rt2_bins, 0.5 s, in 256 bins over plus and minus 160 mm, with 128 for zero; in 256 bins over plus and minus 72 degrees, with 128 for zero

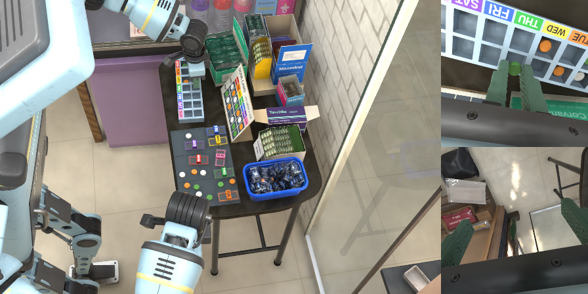R 400 -164 949, 0 0 -100, 0 100 0, 110. L 432 473 751, 0 0 -100, -9 100 0, 16. Base. Camera 415 -580 2066, 5 52 -85, 100 -6 2

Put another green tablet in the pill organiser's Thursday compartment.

0 128 128 128 128 128 128 0 127 128 116 128 128 128 194 128 128 128
